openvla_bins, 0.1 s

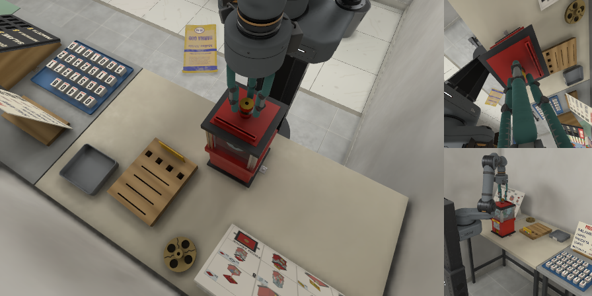R 56 -98 527, 2 42 91, -29 87 -39, 41. Base. Camera 754, -1 -41 -91

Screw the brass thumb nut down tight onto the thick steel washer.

128 128 128 127 111 92 81 128 128 128
